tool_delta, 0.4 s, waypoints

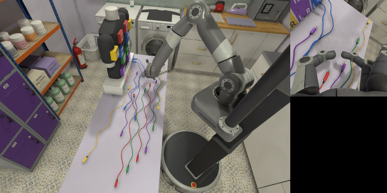R 75 821 951, 0 71 70, 93 -25 25, 14, tips 0 -20 158, 30 125 157, 0 17 160, -30 123 159. Base. Camera 887, 3 76 64, 100 -3 0

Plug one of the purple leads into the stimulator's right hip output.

R425522459477481545501t500500500i500500500m500500500r500503498 B500500500
